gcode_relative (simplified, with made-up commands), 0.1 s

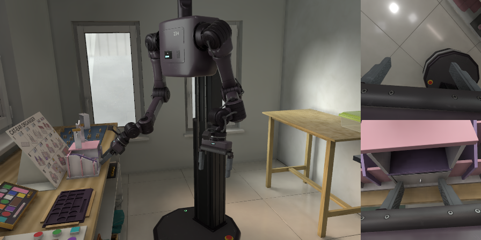R 448 -201 772, 64 -37 -67, -49 -87 1, 64. L 245 371 832, 17 3 -99, 17 -99 0, 110. Base. Camera 942 1018 1251, -62 -75 -22, -77 64 -3

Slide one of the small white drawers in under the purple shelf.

T1 G91 G1 X-4.6 Y2.1 Z2.6
